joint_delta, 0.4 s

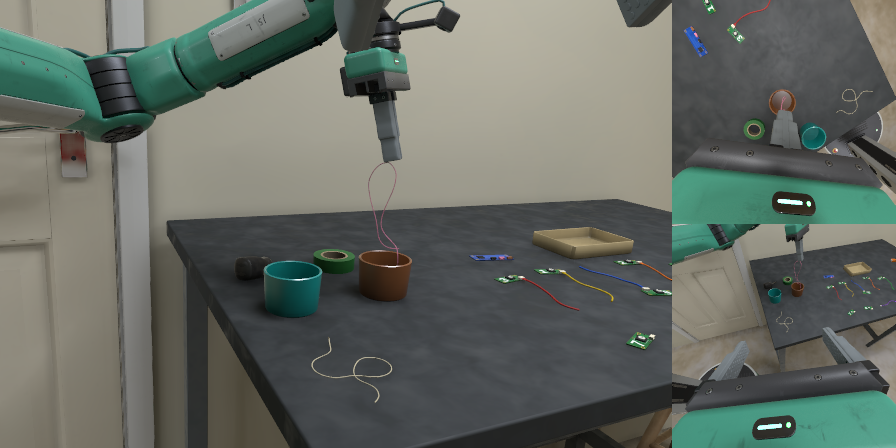R joints 65 38 -37 123 -83 74 -14, 484 -51 1156, 13 83 -54, 99 -6 15, 110. L joints 69 58 -45 94 -98 102 -9, 629 411 1040, 20 -16 -97, -61 -79 0, 0. Torso joints 590. Camera 358 -252 1122, 28 93 -25, 96 -28 6

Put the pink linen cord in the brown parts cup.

R499500500500500500499500 L448504484515480441503500
